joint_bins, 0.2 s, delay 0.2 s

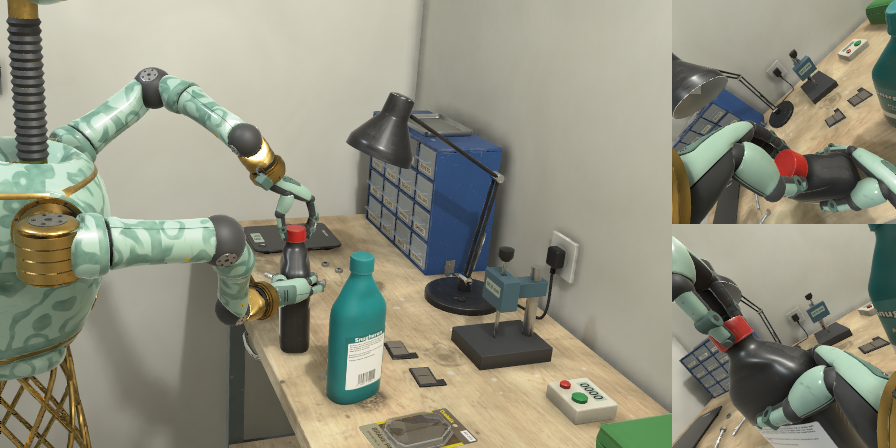R joints 90 -9 34 79 -20 59 55, 489 123 129, 29 94 -18, 95 -30 1, 52, tips 13 6 107, 18 72 107, 4 71 106. L joints 127 27 53 98 83 60 -97, 487 126 218, 0 0 -100, -98 -21 0, 31, tips 15 -17 104, 18 -61 105, 2 -60 105. Torso joints 779. Camera 106 -1180 726, 31 89 -34, 95 -31 6

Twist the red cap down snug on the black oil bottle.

128 128 128 128 128 128 128 119 128 128 128 128 128 128 128 128 128 127 135 130 129 130 119 106 46 129 123 124 128 132 126 128 129 128 128
